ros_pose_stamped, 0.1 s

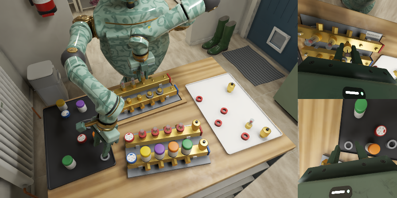R 712 -160 85, 23 -33 -91, -81 -59 0, 46. L 379 23 101, 0 0 -100, -26 96 0, 24. Base. Camera 1056 15 767, -63 3 -78, 10 99 -4
right_pose: {position: {x: 0.7119, y: -0.1599, z: 0.0852}, orientation: {x: 0.871, y: -0.445, z: 0.184, w: 0.097}}
right_gripper: {position: 0.0464}
left_pose: {position: {x: 0.3787, y: 0.0232, z: 0.1015}, orientation: {x: 0.132, y: -0.991, z: -0.001, w: 0.000}}
left_gripper: {position: 0.0239}
base: {forward: 0.0000, left: 0.0000, turn_left: 0.000}

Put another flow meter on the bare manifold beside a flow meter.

right_pose: {position: {x: 0.7117, y: -0.1598, z: 0.0855}, orientation: {x: 0.871, y: -0.445, z: 0.184, w: 0.096}}
left_pose: {position: {x: 0.3779, y: 0.0228, z: 0.0960}, orientation: {x: 0.132, y: -0.991, z: -0.001, w: 0.000}}
left_gripper: {position: 0.0010}
base: {forward: -0.0001, left: -0.0001, turn_left: 0.000}
